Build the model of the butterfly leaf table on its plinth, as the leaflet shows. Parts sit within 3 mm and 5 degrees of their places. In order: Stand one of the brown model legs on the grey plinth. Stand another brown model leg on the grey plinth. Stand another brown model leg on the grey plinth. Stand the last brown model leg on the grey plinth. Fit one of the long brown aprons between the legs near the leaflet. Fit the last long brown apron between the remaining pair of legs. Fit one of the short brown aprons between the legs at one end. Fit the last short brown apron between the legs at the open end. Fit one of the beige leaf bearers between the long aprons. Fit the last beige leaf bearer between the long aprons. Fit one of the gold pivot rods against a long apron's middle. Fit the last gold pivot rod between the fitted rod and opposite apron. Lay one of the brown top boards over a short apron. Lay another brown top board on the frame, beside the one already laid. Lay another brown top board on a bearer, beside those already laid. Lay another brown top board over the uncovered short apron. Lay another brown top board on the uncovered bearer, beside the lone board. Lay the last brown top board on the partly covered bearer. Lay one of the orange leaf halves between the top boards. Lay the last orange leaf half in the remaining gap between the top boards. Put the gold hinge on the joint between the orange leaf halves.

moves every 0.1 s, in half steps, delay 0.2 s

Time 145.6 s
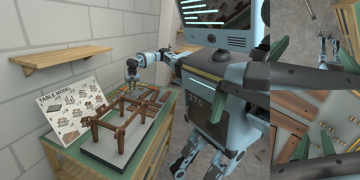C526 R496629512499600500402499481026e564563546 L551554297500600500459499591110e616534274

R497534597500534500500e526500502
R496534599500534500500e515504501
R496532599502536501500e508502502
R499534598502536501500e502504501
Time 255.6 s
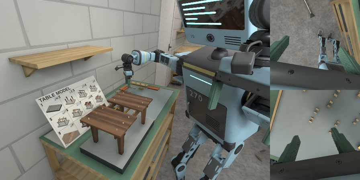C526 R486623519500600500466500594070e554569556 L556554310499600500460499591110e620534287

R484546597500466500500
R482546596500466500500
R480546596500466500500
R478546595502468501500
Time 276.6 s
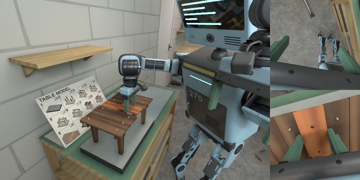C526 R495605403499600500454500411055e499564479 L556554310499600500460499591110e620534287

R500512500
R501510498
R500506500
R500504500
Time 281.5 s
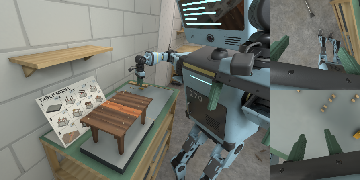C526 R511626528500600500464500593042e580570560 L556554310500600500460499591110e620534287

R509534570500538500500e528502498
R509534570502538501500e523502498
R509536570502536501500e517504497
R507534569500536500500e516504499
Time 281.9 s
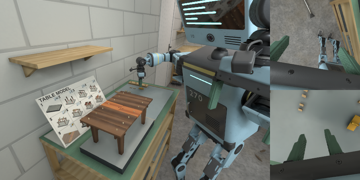C526 R513634544500600500491500600042e588570560 L556554310499600500460499592110e621534287

R509536570500536500500e507506499
R508534572500536500500e504506500
R509534570500536500500e503506499
R508532567502536501500e500508500
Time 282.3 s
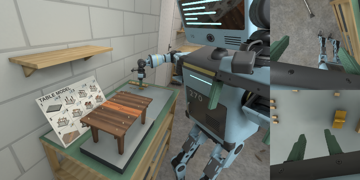C526 R515642559500600500519500598042e591571560 L556554310499600500460499591110e620534287

R507528556502530501500
R505520543502522501500
R503512524501512498500
hold
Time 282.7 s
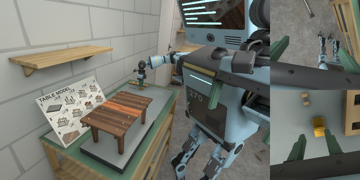C526 R517648573500600500542500591042e590572560 L556554310499600500460499592110e621534287

R500500500
hold
hold
R500508500
R500520500499502502500
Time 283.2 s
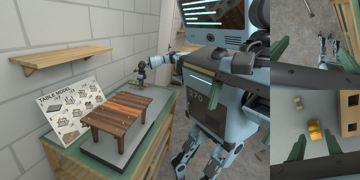C526 R517649574500600500545500589042e589572560 L556554310499600500460499591110e620534287

R500526500
R501524498
R501514498502500501500
hold
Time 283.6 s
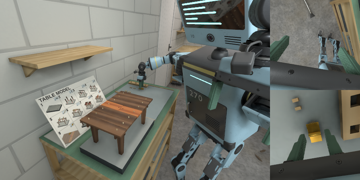C526 R517653575500600500546501589042e589573560 L556554310499600500460499591110e620534287

R500500500
R500500500500500500476
hold
hold
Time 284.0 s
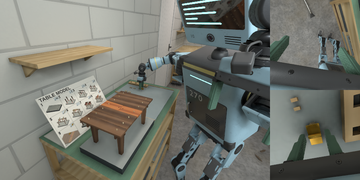C526 R517654574499600500546500589042e589573560 L556554310499600500460499591110e620534287

hold
hold
hold
R500480500e507502499
R499458497e512498499
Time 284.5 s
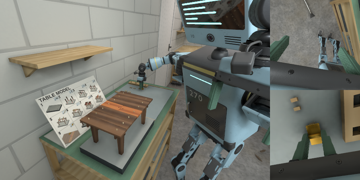C526 R517654574499600500546500589027e589573560 L556554310499600500460499591110e620534287

R495442475e512490499
R489434447e507486499
R483440424e500488500
R481450409e488490501
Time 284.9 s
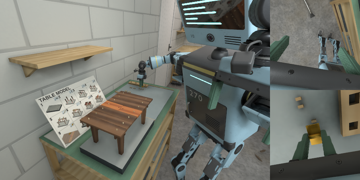C526 R517647572499600500546500589027e591572560 L556554310499600500460499592110e620534287

R480456404e481492502
R480458404e474496502
R479456401e465498502
R479456401e456498502
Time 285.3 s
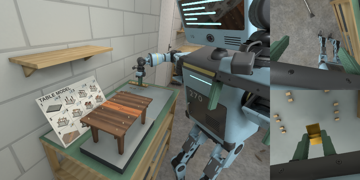C526 R513635554499600501546500589027e590570560 L556554310500600500460500591110e620534287

R480458402e448500500
R480456404e440500498
R480456404e433500495
R478456403e426496491
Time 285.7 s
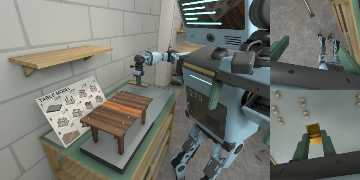C526 R509625533499600501546500589027e581570560 L556554310499600500460499592110e620534287

R479458401498502499500e419502488
R479456401
R480460402
R479464401
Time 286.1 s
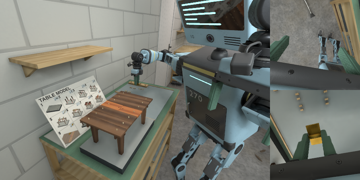C526 R503614509499600500547501588027e560569557 L556554310499600500460499591110e621534287

R477464400
R478468399
R479474397
R479478397
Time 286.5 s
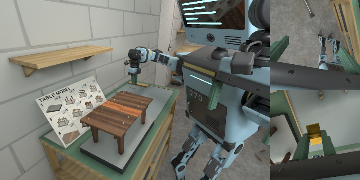C526 R499606487499600500547500588027e538568548 L556554310499600500460500592110e620534287

R477482396
R478486394
R478492394e428486416
R478496394e436486411
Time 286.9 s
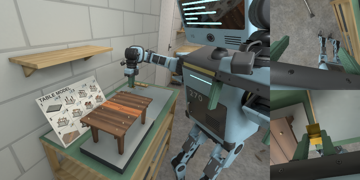C526 R494602464500600500547500588027e519566531 L556554310499600500460500592110e620534287

R478498394e444486408
R478500394
R478500394
R478502394
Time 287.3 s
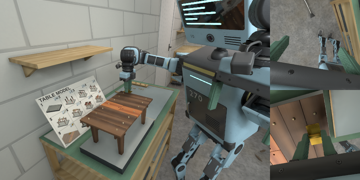C526 R489601441500600500547500588027e506563511 L556554310499600500460500591110e620534287

R477500396
R479502401
R484512426
R491520457
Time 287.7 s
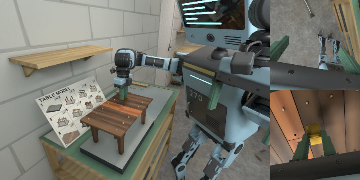C526 R484601418500600500547500588027e500562489 L556554310499600500460500592110e620534287

R495516484
hold
hold
hold
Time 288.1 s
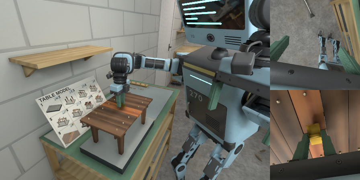C526 R483604410500600500547500588027e499563484 L556554310499600500460499592110e620534287

hold
R500502500
R500506500
R500510500
R500510500
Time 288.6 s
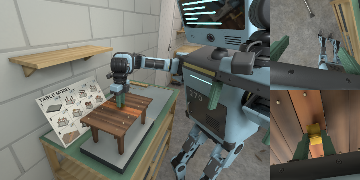C526 R482604410499600500547501588027e499563484 L556554310499600500460499592110e620534287

R500510500
R502510501
R502510501
hold
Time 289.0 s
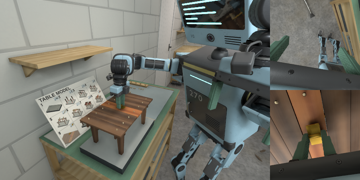C526 R483607410499600500547501588027e499565484 L556554310499600500460499591110e620534287

hold
hold
R500500500500500500519
hold
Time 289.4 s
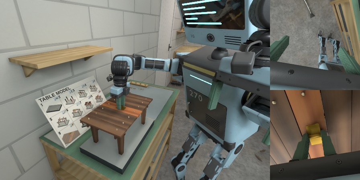C526 R483607410499600500547501588027e499565484 L556554310499600500460499591110e620534287

hold
hold
hold
hold
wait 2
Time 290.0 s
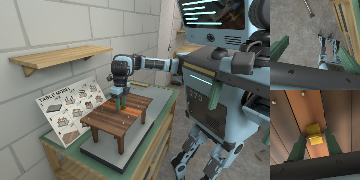C526 R483607410499600500547501588046e499565484 L556554310499600500460499591110e620534287

R500498500
R500478500
R499452502
R512432513
R527424530e510442528
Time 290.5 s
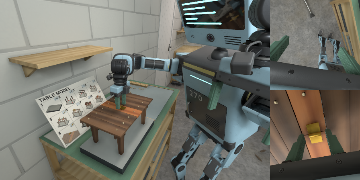C526 R483602410499600499547501588046e499563484 L556554310499600500460499591110e620534287

R545436552e516446553
R558458570e517474572
R564476578e519492577
R564478580e523494577
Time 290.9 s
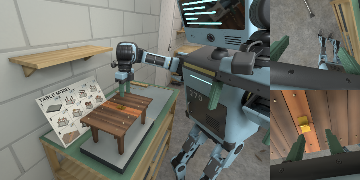C526 R490590418499600499547501588046e501554490 L556554310499600500460499591110e620534287

R565474578
R567478579
R567478579
R564478578
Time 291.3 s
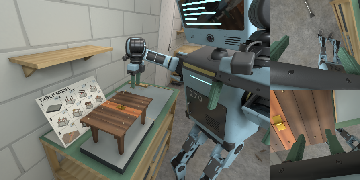C526 R504585435499600499547501588046e506553507 L556554310499600500460499591110e620534287

R551482562
R538488544
R521494524
hold
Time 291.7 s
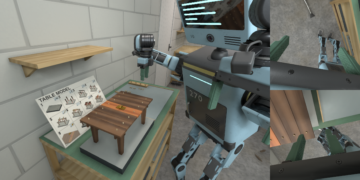C526 R516581450499600499547501588046e514553522 L556554310499600500460499591110e620534287

hold
hold
hold
hold
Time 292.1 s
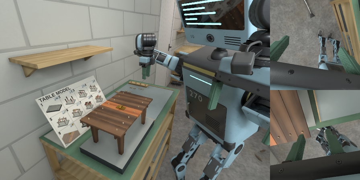C526 R518580452499600499547501588046e515553524 L556554310499600500460499591110e620534287

hold
hold
hold
hold
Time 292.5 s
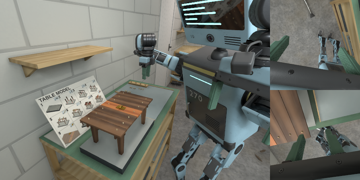C526 R518580452499600500547501588046e515553524 L556554310499600500460499591110e620534287

hold
hold
hold
hold
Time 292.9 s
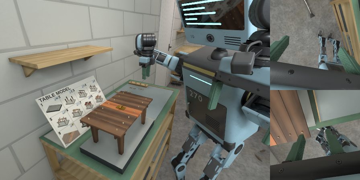C526 R518580452499600500547501588046e515553524 L556554310499600500460499591110e620534287

done
